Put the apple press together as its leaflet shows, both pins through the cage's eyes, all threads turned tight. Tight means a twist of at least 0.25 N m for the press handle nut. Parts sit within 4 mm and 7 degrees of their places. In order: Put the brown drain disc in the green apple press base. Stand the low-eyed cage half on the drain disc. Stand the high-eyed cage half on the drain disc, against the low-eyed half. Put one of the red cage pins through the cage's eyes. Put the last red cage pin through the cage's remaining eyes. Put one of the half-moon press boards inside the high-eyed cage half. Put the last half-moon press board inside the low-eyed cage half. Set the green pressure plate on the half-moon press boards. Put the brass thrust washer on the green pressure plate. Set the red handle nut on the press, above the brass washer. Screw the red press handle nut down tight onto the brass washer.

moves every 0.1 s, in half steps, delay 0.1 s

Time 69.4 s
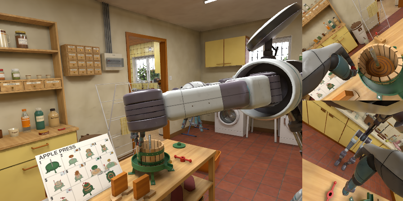C508 R565593560500600500575500434085t522486652i522630653m508554593e643530613 L477602520500600502567501426001t522457653i524426655m509444579e494526385

L500510500
L500512500
L500512500
L500512500
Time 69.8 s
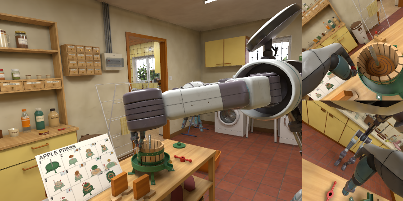C508 R565593560500600500575500434085t522486652i522630653m508554593e643530614 L477604520500600502567501426001t522457653i524426655m509444579e494527385

L498510500
hold
hold
hold
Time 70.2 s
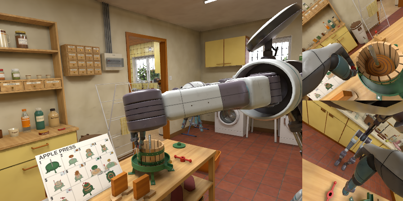C508 R565593560500600500575500434085t522486652i522630653m508554593e643530614 L477605520500600502567501425001t522457653i524427655m509444579e494527386

hold
hold
hold
hold
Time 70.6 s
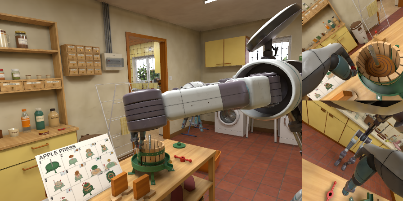C508 R565593560500600500575500434085t522486652i522630653m508554593e643530614 L477605520500600502567501425001t522457653i524427655m509444579e494527386

Lt502491497i501509497
L498502498t501497499i501503499
Lt500501500i500499500
hold
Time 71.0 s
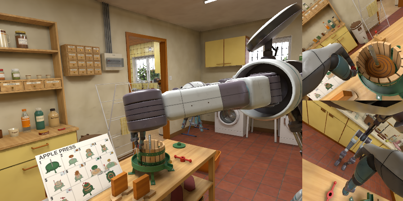C508 R565593560500600500575500434085t522486652i522630653m508554593e643530614 L477605520500600502567501425002t522458653i524426655m509444579e494527386

L500500500i500499500
Lt500501500i500499500
Lt500503500i499497500
Lt500505500i499496500
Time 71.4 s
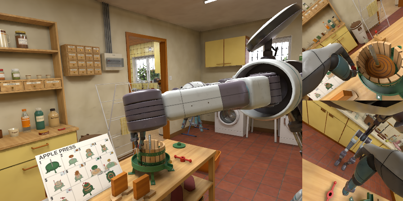C508 R565593560500600500575500434085t522486652i522630653m508554593e643530614 L477606520500600502567501426004t522459653i524424655m509444579e494527385

Lm500500502
R498502502500498500500t500506502i500498501 Lm500502505
R485504509500486500500t500510501i500495501e480492493 Li500499500m500501509
R471508516500474500500t500512501i500492502e459474484 L500496500m500500506
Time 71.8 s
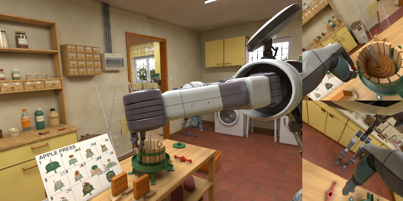C508 R564594560500600500575500434084t522487652i522629653m508554593e643530613 L477605520500600502567501426011t522464653i523420655m509445581e494527385

R454514528500458500500t500511500i500492501e435444474 L498482500m500500503
R442518537502446500500t499510500i499494499e416422461 L498466500m500500503
R436520541502440500500t499510500i499496498e411414451 L500458498
R431518544502436500500t500511500i500497498e413432445 L500454500m500500503
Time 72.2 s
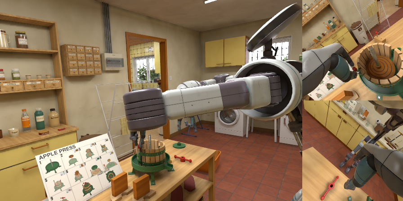C508 R556597566500600499591499458062t522502653i521615657m508554593e630520608 L477602520500600502567501426011t522464653i523420655m509446588e494526385

R431520546502434500500t500511500i500496499e425470450 L502472500m500500503
R431520546502434502500t500510500i500493500e438494457
R431520546504436502500t500509500i500490500e448498461 Lm500500502
R431520546504436502500t500509500i500489500e454496463
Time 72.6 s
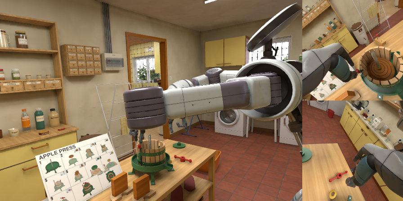C508 R541601575501600499600499505046t521515653i521609655m508554593e613512598 L477596520500600502567501426010t522464653i523420655m509446592e495525384

R431524544502434502500t500508500i500489500 L500502498
R429518544502434502500t500508500i501489500
R431520544504434502500t500508500i501489500
R431522544504434504500t500502500i500495500
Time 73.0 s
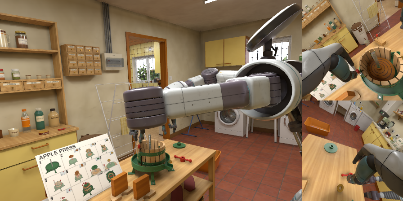C508 R526605585502600499587499550029t521525653i521595655m508554593e604512590 L477595520500600502567501426010t522464653i523420655m509446593e495525384

R431522544502434504500t500503500i500495500e490508491
R431520544502434504500t500501499e494510496
R431522544502434504500t501511498i502488498m500500497
R431522544502436504500t500501500i500498500m501500500
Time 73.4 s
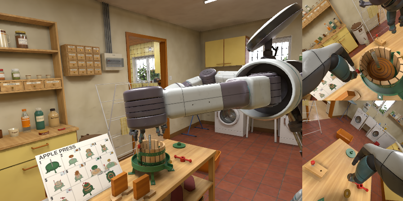C508 R512610595501600499553500585021t521530653i522588655m508554593e601514587 L477596520500600502567501426010t522464653i523420655m509446593e495524384

R431522544502436502500t500505499i500494499m500500499
R431522544502434502500t499496501i499503501m500500502
R431522544500434504500
R433522544500436504500t500496501
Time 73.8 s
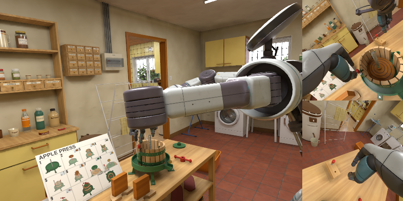C508 R497614604502600500508500600013t522535652i523582654m509554592e600516586 L477596520500600502567501426010t522464653i523420655m509446593e495524384

R438520543500438504500
R444520537500446506500
R461524526500462506500
R477528515500478504500
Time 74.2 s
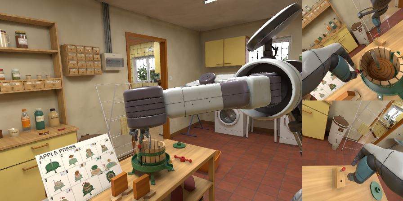C508 R483619613502600500465501594018t521531653i523585655m509554593e600522587 L477596520500600502567501426010t522464653i523420655m509446593e495524384

R490520505
hold
hold
hold
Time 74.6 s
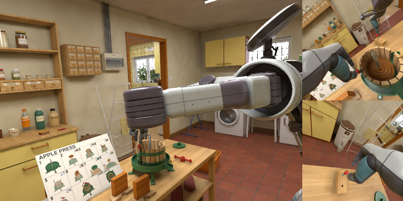C508 R480622615501600500456501590018t521531653i522585655m509554593e600525586 L477596520500600502567501426010t522464653i523420655m509446593e495524384

hold
R500502500
hold
hold
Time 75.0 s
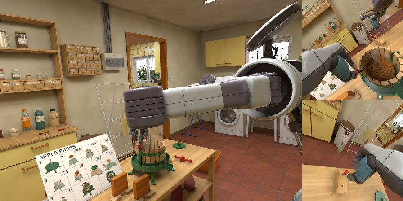C508 R480622615500600500456500590018t521531653i522585655m509554593e600525586 L477596520500600502567501426010t522464653i523420655m509446593e495524384

R496520492502498500500t500505500i501496500
R493538486t500506500i501494500
R495548486t500506500
R496538496t500505500i500494500
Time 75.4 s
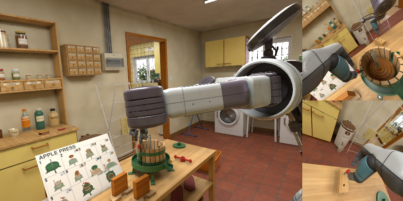C508 R480627613500600500455500589013t522535653i523582655m509554593e599528585 L477596520500600502567501426010t522464653i523420655m509446593e495524384

R500524502t500504500i501495500
Rt500504500i501495500
R500498500500500502500t500505500i501494500
Rt499505500i500495500
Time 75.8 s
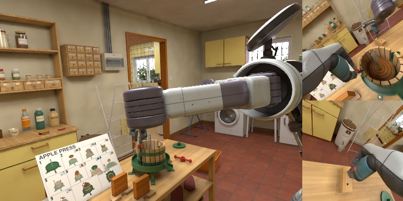C508 R479632613500600501455500589004t522540653i524575655m509554593e598532584 L477596520500600502567501426010t522464653i523420655m509446593e495524384

Rt500503499i500497499m500500499
R500500500t501508497i501492497m500500497
Rt502514495i503486495m500499496
Rt502515495i503485495m500500496
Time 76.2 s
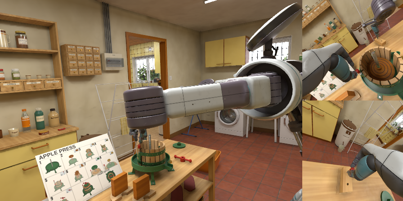C508 R479632613500600501455499589002t521542653i524573655m509554592e598532584 L477596520500600502567501426010t522464653i523420655m509446593e495524384

Ri502485495m500500496
Rm500500496
Ri502484495m500500496
R500498500t502514496m500500496
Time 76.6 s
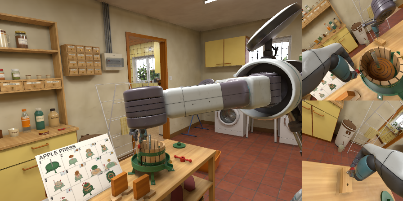C508 R479632613500600501455499589000t521543653i524573655m509554587e598532584 L477596520500600502567501426010t522464653i523420655m509446593e495524384

R500482500
R500460500m500500496
R500440500
R502436500
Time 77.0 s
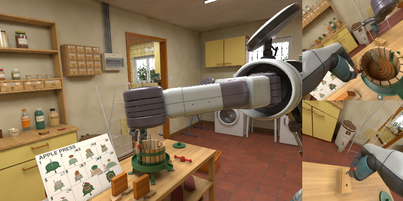C508 R479628613499600501455499589000t521542653i525572655m509554582e599529585 L477596520500600502567501426010t522464653i523420655m509446593e495524384

R500446498m500501498
R500462500
R500482500
hold
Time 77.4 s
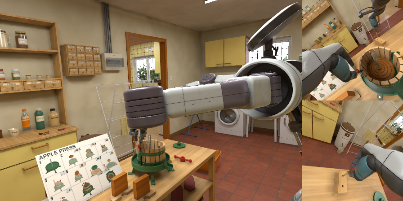C508 R479616613499600501455499589001t521542653i525572655m509555579e601522587 L477596520500600502567501426010t522464653i523420655m509446593e495524384

R500500500
hold
hold
hold
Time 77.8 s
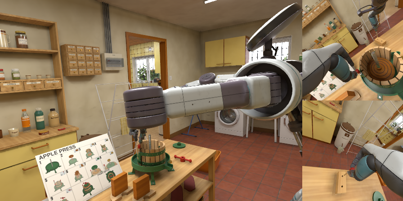C508 R479616613500600500455499589001t521542653i525572655m509555579e601521587 L477596520500600502567501426010t522464653i523420655m509446593e495524384

R511490483500496500500 L494506492500488502500t500503500i500498500
R522478463500490500500 L487512481498474504500t500506500i499494500
R535462440498484500500 L482516471494460506500t500509500i499491500
R544452422498480500500e540432530 L478520465490448507500t500510500i499490500
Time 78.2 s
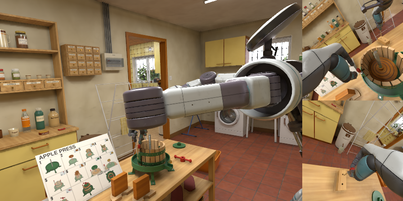C508 R481613609499600501452499588001t521542653i525572655m509555579e603517590 L475597518499600501573502432014t522466653i523418655m509446593e495525384

R549446415498478500500 L476524461488442507500t500511500i499489500
R551446411496476498500 L472526458488440507500t500511500i499489500
R553446409496476498500 L468528458486438505500t500512500i499489500
R553444409496476498500 L468528460486436503500t500512500i500489500e481506555
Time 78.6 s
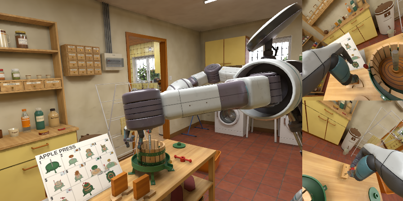C508 R492603592499600500439499579001t521542653i525572655m509555579e613503596 L470601510496600493594502466034t521479653i522404655m509446593e493527389

R553444409496476498500 L468526460484436503500t500511500i500489500
R551444409496478498500 L468526458484438501500t500511500i500489500
R549446415496478498500e530450504 L468526458484438499500t500511500i500490500
R542456424496480498500 L466528456484438497500t500511500i500490500
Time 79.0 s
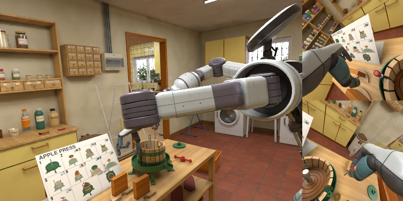C508 R503591572499600499426500568001t521542653i525572655m509555579e621493599 L463607500500598482599502512055t521493653i521390655m509446593e489529400

R529478446496486498500 L464526456484438495500t500511500i500490499
R518504467496492498500 L466530456486438493500
R507510486 L466526460488442493500e494514534
Rt503515496m500501499 L470524464490448493500t500501500e494500532
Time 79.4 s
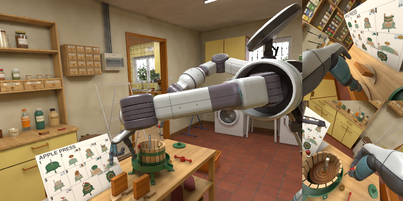C508 R510585560500600497419501559001t521542653i525572655m509555579e625487600 L456613490513596476584502555075t521507653i521377654m509446593e488533408

L479526475492464494500e494494528
L491528485496482498500e497498520
L496518494498494500500
hold
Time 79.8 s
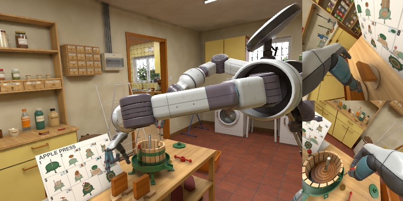C508 R510586559500600497419502559001t522543653i525572655m509556578e625488600 L452619485524594476565502576077t521508653i521376654m509446593e487533413

hold
hold
L500500500
R502502496
